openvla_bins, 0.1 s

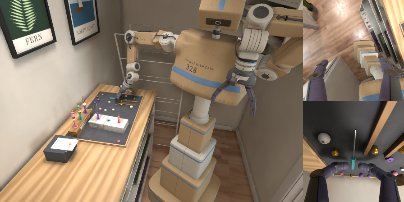R -276 -24 1465, -60 64 48, -8 54 -84, 20, tips 0 -18 130, 0 18 130. L 300 14 697, -3 84 54, -77 -37 52, 126, tips 0 75 146, 0 -74 147. Base. Camera 806, 4 -84 -54

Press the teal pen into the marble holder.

128 129 129 128 128 128 40 128 128 128 128 128 128 128 128 128 128 128 128 255 128 128 128 128 128 128 128 128 128
